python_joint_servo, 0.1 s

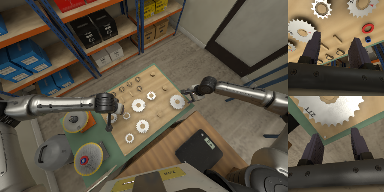R joints 63 74 -93 115 78 -61 -53, 383 -365 57, -2 18 -98, 100 9 0, 53. L joints 86 38 -108 130 70 -75 73, 369 119 140, 7 -3 -100, 39 92 0, 55. Torso joints 396. Base. Camera 215 -11 691, 35 -7 -93, -19 -98 0
right.servo_j([1.097, 1.292, -1.627, 2.010, 1.369, -1.062, -0.929])
right.gripper.move(0.053)
left.servo_j([1.510, 0.657, -1.891, 2.274, 1.217, -1.313, 1.274])
left.gripper.move(0.055)
torso.move(0.396)
base.move(0.000, 0.000, 0.000)

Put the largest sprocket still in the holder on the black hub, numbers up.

right.servo_j([1.098, 1.292, -1.627, 2.013, 1.367, -1.064, -0.930])
left.servo_j([1.481, 0.516, -1.888, 2.204, 1.202, -1.294, 1.197])
